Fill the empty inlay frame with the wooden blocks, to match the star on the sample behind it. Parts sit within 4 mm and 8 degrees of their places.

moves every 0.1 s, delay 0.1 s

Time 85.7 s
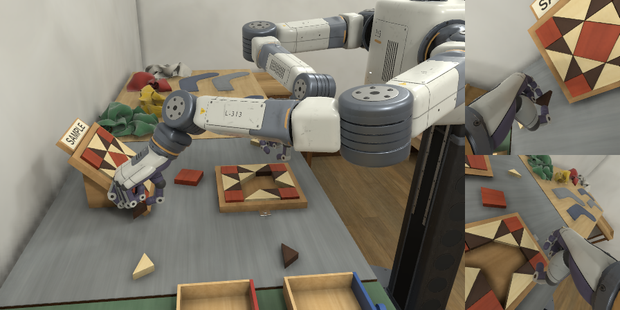C525 R525606472499600496459503591019t517523607i517571608m506543573r490542562l479540557e518540527 L458605412500600500599500511013t518473607i517434608m506456566r491460559l479460553e552547370

R492500539501545499500r500500502l500500502e498462520 L548501524500547499500m500500497l500499498e520500480
R492501540501545499500e500453520 L548501524501548499500m500499498r499499498e527497478
R492498539501545499500e500471530 L549500524501548500500
R494500539501545498500r500499501l500499501e499498542 L551501523501548500500
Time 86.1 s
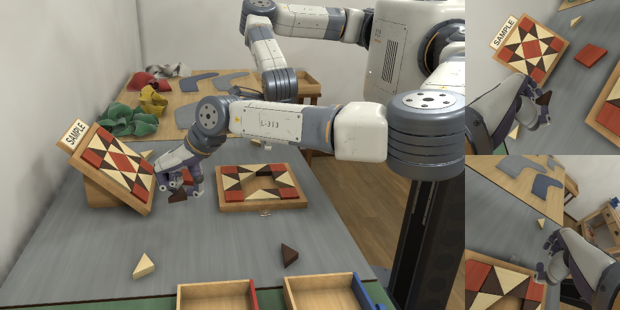C525 R522606487498600498514502599019t517523607i517571608m506543574r490542564l478540559e517529534 L475605421500600499588500453013t518473607i517434608m506456564r490459557l478459552e561547362

R492500539501545499500e501502548 L548500524501547499500
R492501540500545499500 L547501524501547499500m500499499r500498499l500499499
R492501539500544499500r500499501 L548501525501548499500
R493501537500542499500l501500500 L549500524501548499500
